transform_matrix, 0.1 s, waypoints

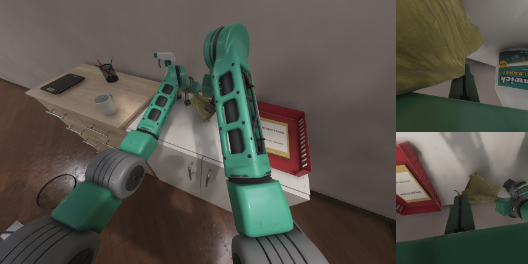R 661 105 322, 36 7 -93, -17 98 0, 2. L 846 287 211, 68 -1 -74, -4 100 -5, 2. Base. Head 23 52. Camera 269 28 660, 57 24 -79, 38 -92 0
right matrix: -0.917 -0.174 0.359 0.661 -0.161 0.985 0.066 0.105 -0.365 0.002 -0.931 0.322; gripper: 0.002
left matrix: -0.734 -0.042 0.678 0.846 -0.063 0.998 -0.007 0.287 -0.676 -0.048 -0.735 0.211; gripper: 0.002
base: 0.000 0.000 0.000
head: 0.393 0.906

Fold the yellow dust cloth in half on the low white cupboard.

right matrix: -0.917 -0.167 0.363 0.662 -0.157 0.986 0.057 0.106 -0.367 -0.004 -0.930 0.322; gripper: 0.000
left matrix: -0.727 -0.040 0.685 0.846 -0.061 0.998 -0.006 0.289 -0.684 -0.046 -0.728 0.230; gripper: 0.000
